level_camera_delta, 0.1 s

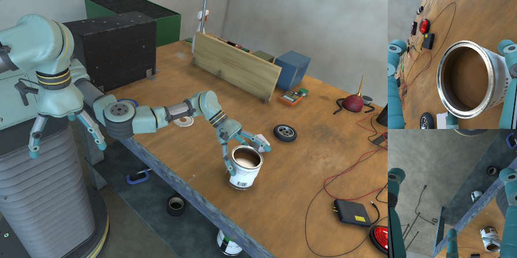R -250 443 460, 0 100 0, 68 0 73, 142, tips 0 -82 147, 71 41 147, -71 41 147. L 258 602 599, 70 50 -51, -71 43 -55, 142, tips 0 79 147, 69 -40 147, -69 -39 147. Camera 722, 7 64 76, 99 -11 0

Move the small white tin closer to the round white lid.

R500500500500500500500 L510501492499500500500t500500500i500500500m500499499
